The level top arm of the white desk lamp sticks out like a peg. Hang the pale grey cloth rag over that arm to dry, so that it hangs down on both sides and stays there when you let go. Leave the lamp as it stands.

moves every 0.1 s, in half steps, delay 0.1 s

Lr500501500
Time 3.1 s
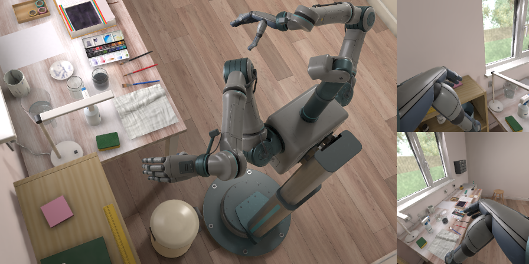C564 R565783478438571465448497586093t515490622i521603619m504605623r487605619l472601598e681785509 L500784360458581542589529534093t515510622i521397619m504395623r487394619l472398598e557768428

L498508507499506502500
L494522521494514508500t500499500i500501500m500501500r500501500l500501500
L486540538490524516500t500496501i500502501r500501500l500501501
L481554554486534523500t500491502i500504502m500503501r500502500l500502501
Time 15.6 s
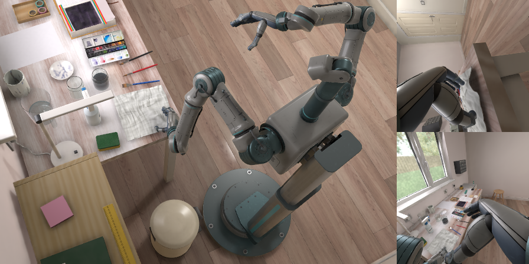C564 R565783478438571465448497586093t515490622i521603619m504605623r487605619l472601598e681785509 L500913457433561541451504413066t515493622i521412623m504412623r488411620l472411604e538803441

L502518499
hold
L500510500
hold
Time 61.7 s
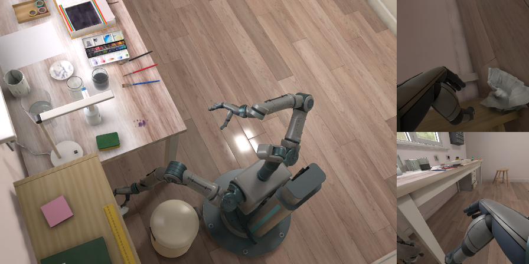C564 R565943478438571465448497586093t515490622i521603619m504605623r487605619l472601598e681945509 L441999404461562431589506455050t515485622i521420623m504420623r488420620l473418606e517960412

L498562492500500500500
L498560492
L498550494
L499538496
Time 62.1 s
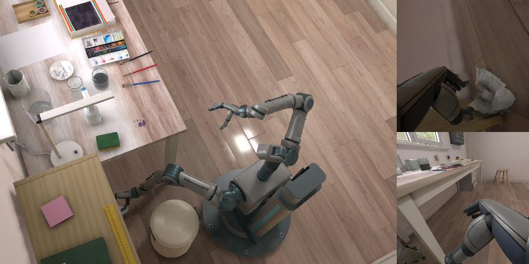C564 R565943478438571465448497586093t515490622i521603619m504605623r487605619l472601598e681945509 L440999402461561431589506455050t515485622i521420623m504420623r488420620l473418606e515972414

L498518499
hold
L500500500
hold
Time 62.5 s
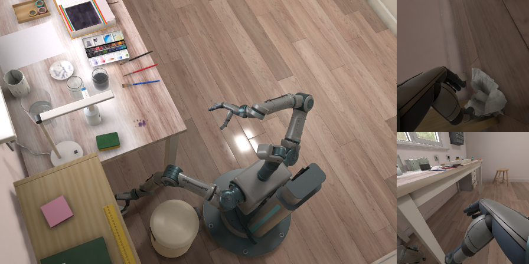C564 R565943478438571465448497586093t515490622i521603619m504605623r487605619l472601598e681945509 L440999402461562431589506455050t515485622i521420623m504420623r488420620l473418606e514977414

L500502500
L500514500
L498528501
L496538499
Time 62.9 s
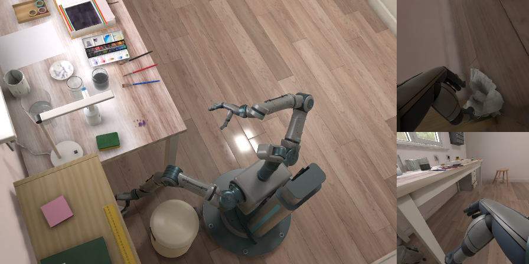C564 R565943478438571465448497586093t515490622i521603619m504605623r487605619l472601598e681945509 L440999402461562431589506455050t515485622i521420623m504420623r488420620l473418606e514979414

L496540499
L498542499
L498540499
L498534501
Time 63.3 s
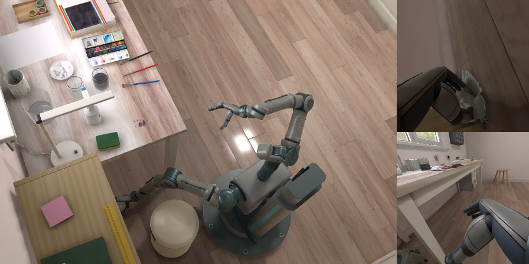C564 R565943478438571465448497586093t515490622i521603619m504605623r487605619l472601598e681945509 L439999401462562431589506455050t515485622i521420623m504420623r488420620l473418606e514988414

L498528501
L500524500
L500518500
L500510500
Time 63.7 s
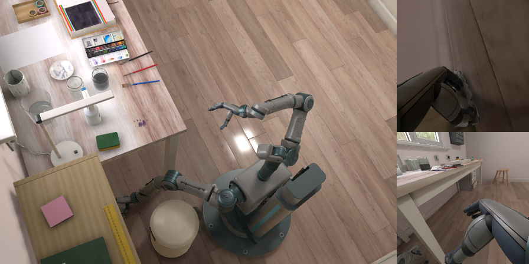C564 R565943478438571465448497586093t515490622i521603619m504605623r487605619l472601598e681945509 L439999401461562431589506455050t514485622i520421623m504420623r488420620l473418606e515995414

Lt501497500i501497500m500501500r500504500l500504501
Lt502492499i501500500m500502500
Lt502487498i501502500m500503500
Li501503500m500503500
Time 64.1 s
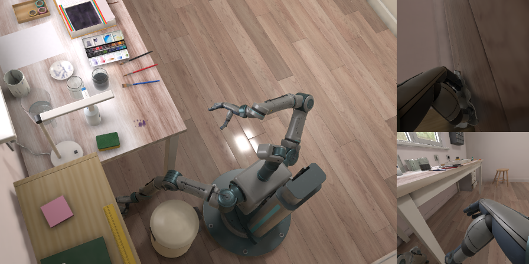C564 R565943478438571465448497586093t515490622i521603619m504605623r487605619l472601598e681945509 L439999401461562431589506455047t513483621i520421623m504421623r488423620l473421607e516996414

L503508497501500502500t502491499i501503500m500503500r500502500l500502500
L507508496501500504500t501494499i501505499m500504499r500503500l500503501
L508508493501500504500t502494499i501506499m500504499r500504500l500504501
L508508493503500503500t502494499i501507499m500505499r500505500l500504501
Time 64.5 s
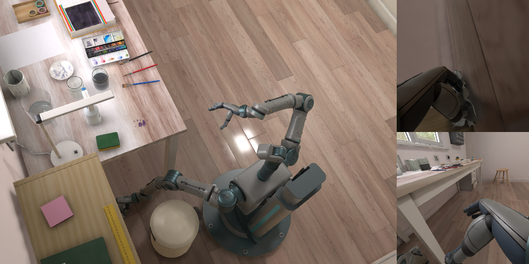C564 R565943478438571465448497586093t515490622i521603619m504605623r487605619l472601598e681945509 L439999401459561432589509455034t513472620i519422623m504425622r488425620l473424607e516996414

L508508493504500505500i501507500m500504500l500504500
L508508493504500505500t503496500m500503500r500503500
L508508493t503496500i501506500m500502500r500502500l500502500
L507506494t503496500i501507499m500503500r500503500l499502500
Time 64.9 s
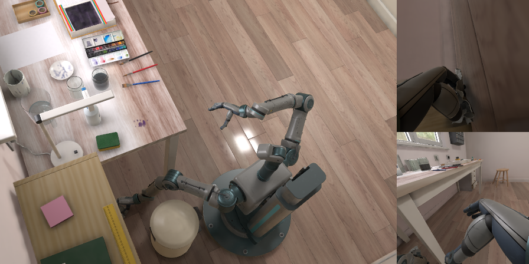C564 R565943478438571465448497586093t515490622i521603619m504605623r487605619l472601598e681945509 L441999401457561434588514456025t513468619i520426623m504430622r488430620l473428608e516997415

L507506494l499503500
L508506493t503497500i501507499m500503500r500503500
L508506493i501506500l500502500
L508506493t502498500i501506500m500502500r500502500l500502500
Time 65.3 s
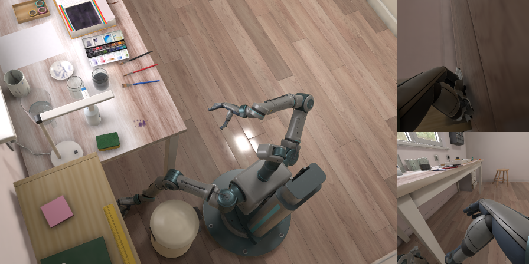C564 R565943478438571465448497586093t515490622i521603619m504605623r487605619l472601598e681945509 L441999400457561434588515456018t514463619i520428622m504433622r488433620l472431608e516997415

L509506495i501507499m500502500r500502500l500502500
L509506495t501499500i501508499m500503500r500502500l500503500
L509506495t501499500i501509499r500502500
L509506495
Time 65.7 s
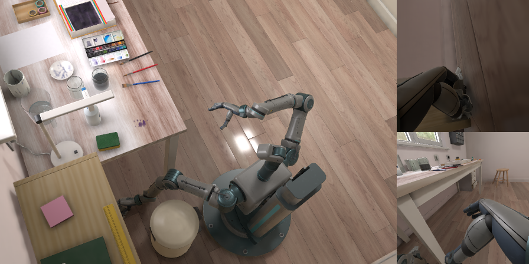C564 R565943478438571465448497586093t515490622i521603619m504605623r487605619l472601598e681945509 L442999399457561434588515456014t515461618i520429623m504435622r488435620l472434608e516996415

L509506495t501499500m500501500r500502500l500501500
L509506495t501498500i500509499m500502500r500502500l500502500
L509506495
L509506495r500502500
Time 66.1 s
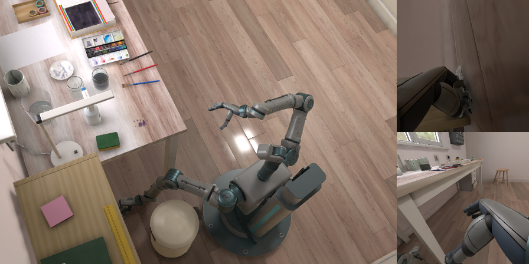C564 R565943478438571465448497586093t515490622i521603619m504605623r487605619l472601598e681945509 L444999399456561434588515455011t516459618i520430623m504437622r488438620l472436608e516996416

Lt500499500i501509499m500502500r500502500l500502500
L503506497498500499500t500499500
L503506497m500502500r500502500l500502500
L505506496499500498500t500498500i501509499m500502500l500502500
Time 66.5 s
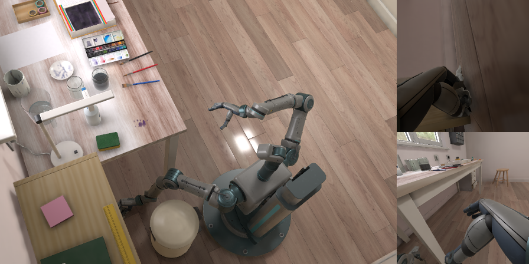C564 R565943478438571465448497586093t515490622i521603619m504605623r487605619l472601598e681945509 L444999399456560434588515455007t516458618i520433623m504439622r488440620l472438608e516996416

Lr500502500
Lt500498500m500502500l500502500
Lt500497500i500509498m500502500r500502500l500502500
hold
Li500508499m500502500r500502500l500502500
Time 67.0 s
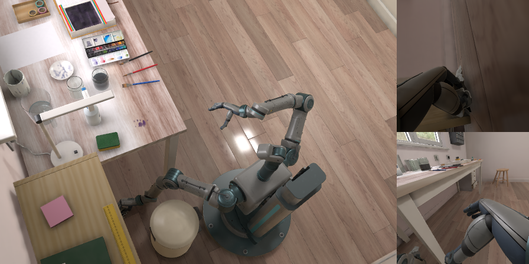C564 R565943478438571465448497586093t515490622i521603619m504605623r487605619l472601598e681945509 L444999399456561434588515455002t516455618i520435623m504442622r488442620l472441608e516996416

Li501508499
Lt500498500r500502500
Lt500498499i501509498m500502499l500501500
Lt500497499l500501500
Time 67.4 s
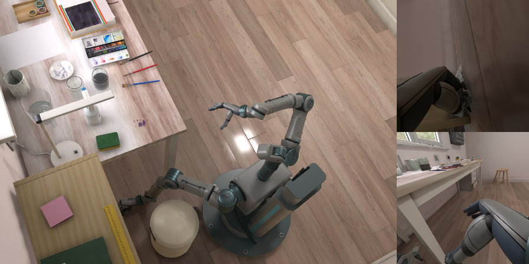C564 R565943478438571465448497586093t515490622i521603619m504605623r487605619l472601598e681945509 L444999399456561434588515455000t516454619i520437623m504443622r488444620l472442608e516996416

Lt501489494i500514496m500505498r500501500l500502500
L503506497t503482490i500518495m500507497
hold
L505504496
L505504496t502483491i500518495m501507498r500501500
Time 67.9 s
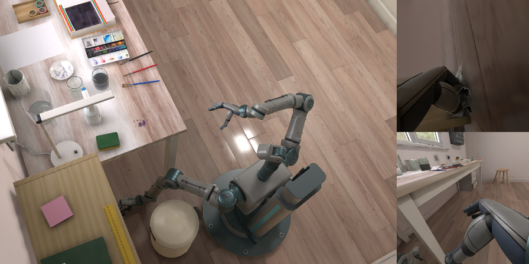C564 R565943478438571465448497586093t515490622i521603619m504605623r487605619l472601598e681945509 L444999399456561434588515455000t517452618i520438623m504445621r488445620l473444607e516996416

L503504497l500501500
L503504497t502483490r500502500
L503504497t502482490i499519494m501507497
L503502497l500501500
hold
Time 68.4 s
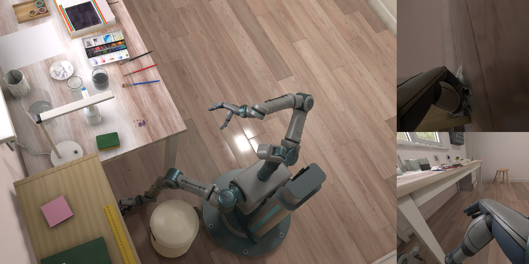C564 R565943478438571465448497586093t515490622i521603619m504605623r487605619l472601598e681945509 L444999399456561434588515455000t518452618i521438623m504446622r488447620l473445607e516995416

L503500497e496494493
L501496498
L500488500
L501476502t500490495i499513496m500504498
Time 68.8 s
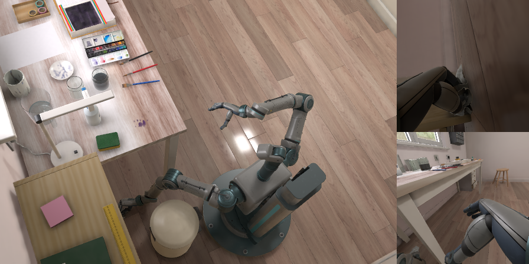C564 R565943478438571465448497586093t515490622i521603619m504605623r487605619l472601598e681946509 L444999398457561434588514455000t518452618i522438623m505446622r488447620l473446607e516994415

L500468500t499496499i499510498m500502499
L501464502
L500456506
L498444509
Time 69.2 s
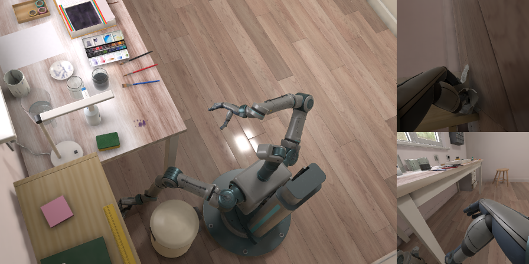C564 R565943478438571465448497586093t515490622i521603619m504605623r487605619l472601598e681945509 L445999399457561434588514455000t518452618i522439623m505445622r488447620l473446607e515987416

L500434513499502498500
L500426515
L501422516
L500422515498502499500
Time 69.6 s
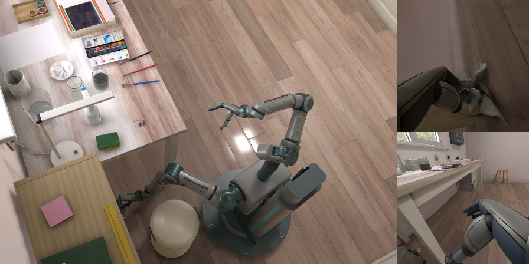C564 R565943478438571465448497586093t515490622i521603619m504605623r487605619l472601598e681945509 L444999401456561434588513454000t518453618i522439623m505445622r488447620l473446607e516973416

L500420515
L502420512e519426488
L501420510500502500500
L502422508
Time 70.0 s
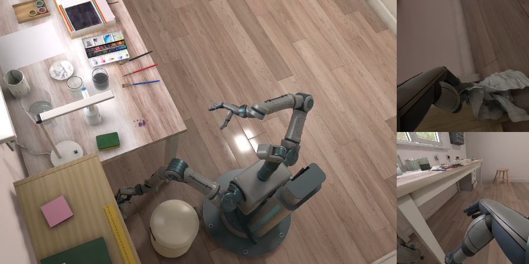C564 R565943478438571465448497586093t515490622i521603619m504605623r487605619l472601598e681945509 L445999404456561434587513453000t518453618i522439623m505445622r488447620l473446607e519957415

L502422508498502499500
L502420506
L502422506
L504426507500500500500e534446480
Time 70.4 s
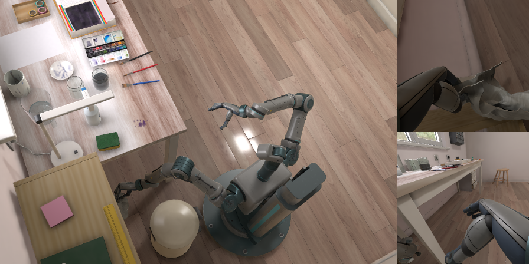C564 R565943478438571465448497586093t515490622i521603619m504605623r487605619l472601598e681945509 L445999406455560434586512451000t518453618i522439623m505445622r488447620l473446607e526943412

L504442505499502498500
L501458504
L501478502
hold
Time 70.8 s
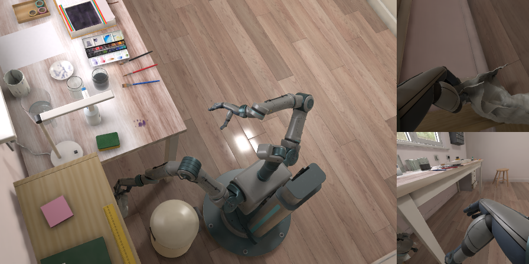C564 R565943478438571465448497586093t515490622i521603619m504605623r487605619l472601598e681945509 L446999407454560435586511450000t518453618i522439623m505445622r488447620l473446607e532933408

hold
hold
hold
hold
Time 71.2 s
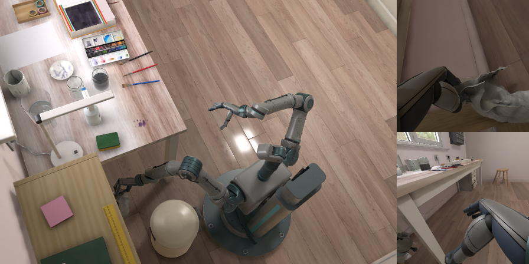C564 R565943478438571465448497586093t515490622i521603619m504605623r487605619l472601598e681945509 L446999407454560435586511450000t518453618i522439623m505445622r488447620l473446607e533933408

L498496499
L493488496501502502500
L487478491501504502500
L481468487501508502500
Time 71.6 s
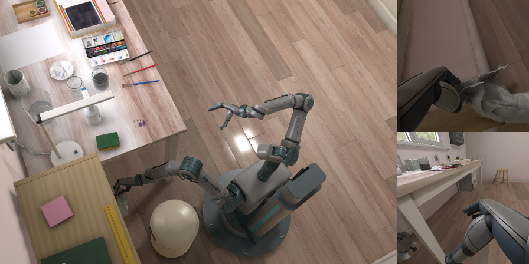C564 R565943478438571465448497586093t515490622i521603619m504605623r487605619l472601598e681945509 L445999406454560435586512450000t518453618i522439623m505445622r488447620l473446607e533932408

L476454484501510502500e515478475
L471438481501514502500e524472474
L470424482503518503500e532466474
L472420483504520505500e534466475
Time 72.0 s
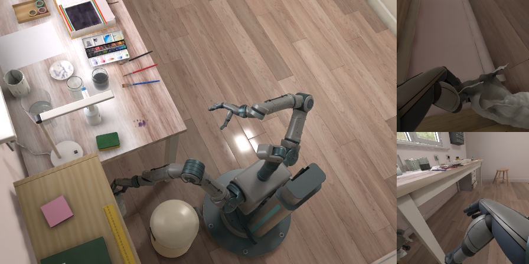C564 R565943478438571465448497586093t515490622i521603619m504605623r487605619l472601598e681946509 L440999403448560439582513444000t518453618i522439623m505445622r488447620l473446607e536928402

L480426489503520503500t499493497i499511497m500503499e534472480
L488438493503520503500t500490495i499513496m500504498e530476481
L490444495503520503500t500487494i499514496m500505498e527480479
L495448497501520504500t501485492i499516495m500506497e524482476
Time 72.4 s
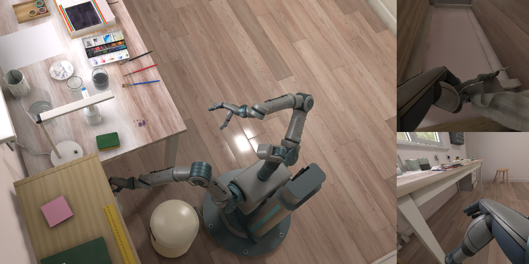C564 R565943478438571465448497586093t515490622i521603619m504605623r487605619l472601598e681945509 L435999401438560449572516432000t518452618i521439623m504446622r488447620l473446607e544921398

L498454501501518502500t500488494i499514496m500505498e523484472
L500456500502518501500t500491495i499513496m500504498e522486468
L504460499503518503500t499496498i499510497m500502499e522486468
L507464502503520503500e520488469
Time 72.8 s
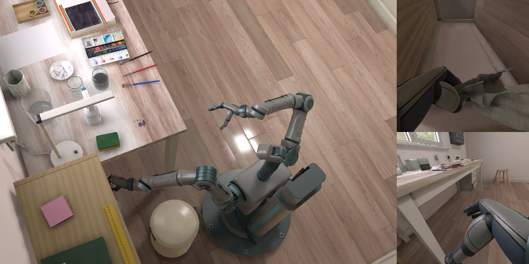C564 R565943478438571465448497586093t515490622i521603619m504605623r487605619l472601598e681946509 L434995401430559459561518423000t518452618i522438623m504446622r488447620l473446607e549918392

L509468502502520501500e519490473
L511472501502518501500e519492486
L513474500502516501500e519492501
L514476504502516501500e517492509
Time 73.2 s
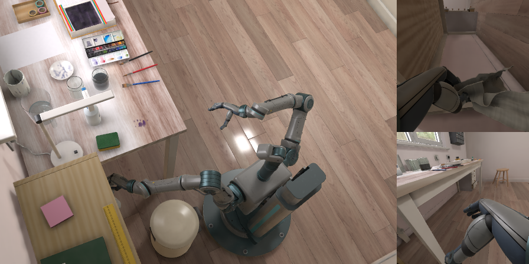C564 R565943478438571465448497586093t515490622i521603619m504605623r487605619l472601598e681945509 L435987401424558471549521415000t517452618i522439622m504446622r488447620l473446607e553915387

L518476503502520501500e519494513
L525476499502522501500e520496532
L529480498502522501500t499494498e515500556
L529484500502520501500e508506569
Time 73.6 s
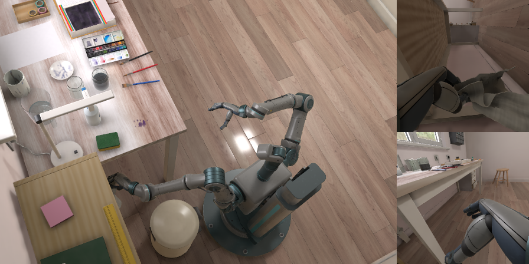C564 R565943478438571465448497586093t515490622i521603619m504605623r487605619l472601598e681945509 L440982402420558483536523410000t517452618i522439622m504446622r488447620l473446607e558914391

L531490499502520499500t500492497i499512497m501503499e505512565
L532492497504518499500t500489495i499514496m501504498e501514554
L536492494504518501500t501487493i499516496e501512544
L541494490502518501500t501484491i499517495m500506497e501508531
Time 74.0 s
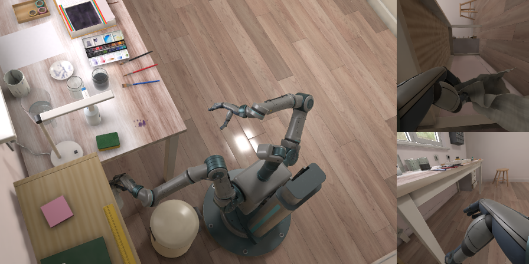C564 R565943478438571465448497586093t515490622i521603619m504605623r487605619l472601598e681945509 L447979402419558496523525406000t518452618i522438623m504446622r488447620l473446607e559916404

L545498489502516501500t501481489i498519494e503506518
L548500488504516501500m500507497r500501500e504502507
L552502485504516501500l500501500e508496498
L555504481504514501500e511492488
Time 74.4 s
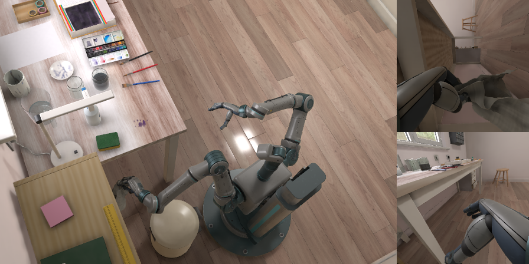C564 R565943478438571465448497586093t515490622i521603619m504605623r487605619l472601598e681945509 L457979400419558508510527404000t517452618i521439622m504447622r488448620l473446607e560917409

L553506480504510499500e516490483
L545506482502508499500e515490481
L534504488502506499500e511492482
L521504492502504499500e507494488
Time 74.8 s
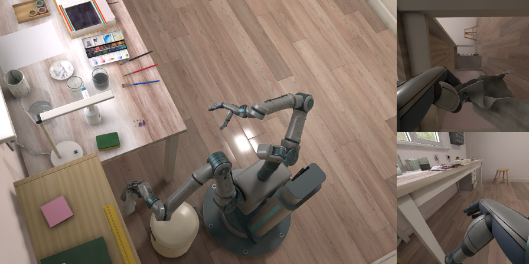C564 R565943478438571465448497586093t515490622i521603619m504605623r487605619l472601598e681945509 L468980397420557516502530405000t517452618i520439622m503447622r488448620l473446607e563915407

L510502497
hold
Lt501488494i500514496m501504498
Lt500495498i500510497m501501499
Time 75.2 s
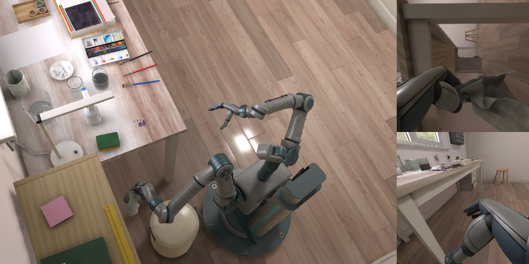C564 R565943478438571465448497586093t515490622i521603619m504605623r487605619l472601598e681945509 L471980396420557518501531405000t517452618i520439622m503447622r488448620l473447607e565914405

hold
hold
R500498500 L500498500m500502499
R500494500e500492500 L500492500e500494500
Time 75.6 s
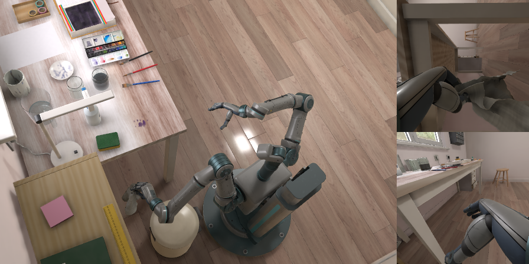C564 R565943478438571465448497586093t515490622i521603619m504605623r487605619l472601598e681945509 L471980396420557518501531405000t517452619i521439622m504447622r488448620l473447607e565914405

R500486500e500486500 L500486500e498486501
R500480500e500478500 L500480500e498478499
R500474500e500474500 L500474500e499472498
R500466500e500466500 L500466500e499466498
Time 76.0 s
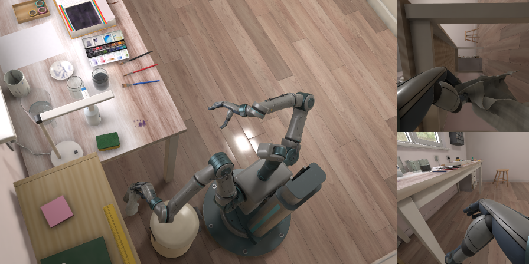C564 R565940478438571465448497586093t515490622i521603619m504605623r487605619l472601598e681943509 L471977396420557518501531405000t517453619i521439622m504447622r488448620l473447607e565911405

R500462500e500462500 L500462500e498462501
R500456500e500458500 L500456500e500458500
R500452500e499456498 L500450500e502458501
R500448500e499454498 L500448500e505458503
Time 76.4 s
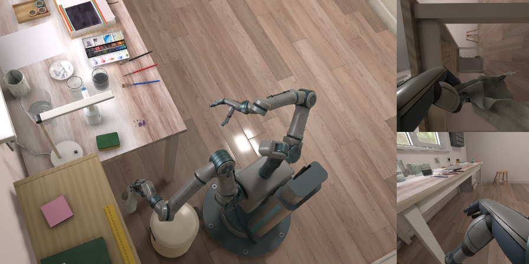C564 R565932478438571465448497586093t515490622i521603619m504605623r487605619l472601598e681934509 L471969396420558518501531405000t517453619i521439622m504447622r488448620l473447607e565903405

R500452500e499456498 L500454500e502460501
R500460500e500460500 L500460500e500460500
R500462500e500460500 L500460500e499460498
R500460500e500460500 L500460500e499458498
